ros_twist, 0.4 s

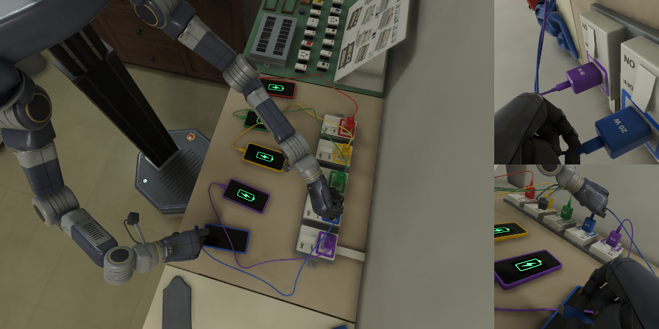R 506 -152 91, -7 42 -91, 67 69 26, 1, tips 18 34 106, 19 56 108, 6 45 62, -10 43 56, -22 42 51. L 788 175 112, 81 41 -41, -42 90 7, 0, tips 14 -43 105, 20 -48 107, 7 -45 63, -10 -42 56, -22 -42 51. Base. Camera 708 -115 920, -26 25 -93, 75 66 -4

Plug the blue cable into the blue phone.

right_twist: {linear: {x: 0.000, y: 0.000, z: 0.000}, angular: {x: 0.00, y: 0.00, z: 0.00}}
right_gripper: {position: 0.000}
right_thumb: {thumb_x: 0.000, thumb_y: 0.000, thumb_z: 0.000}
right_index: {index_x: 0.000, index_y: 0.000, index_z: 0.000}
right_middle: {middle_x: 0.000, middle_y: 0.000, middle_z: 0.000}
right_ring: {ring_x: 0.000, ring_y: 0.000, ring_z: 0.000}
right_little: {little_x: 0.000, little_y: 0.000, little_z: 0.000}
left_twist: {linear: {x: 0.000, y: 0.000, z: 0.000}, angular: {x: 0.00, y: 0.00, z: 0.00}}
left_gripper: {position: 0.001}
left_thumb: {thumb_x: 0.000, thumb_y: 0.000, thumb_z: 0.000}
left_index: {index_x: 0.000, index_y: 0.002, index_z: -0.001}
left_middle: {middle_x: 0.000, middle_y: 0.000, middle_z: 0.000}
left_ring: {ring_x: 0.000, ring_y: 0.000, ring_z: 0.000}
left_little: {little_x: 0.000, little_y: 0.000, little_z: 0.000}
cmd_vel: {linear: {x: 0.000, y: 0.000}, angular: {z: 0.000}}
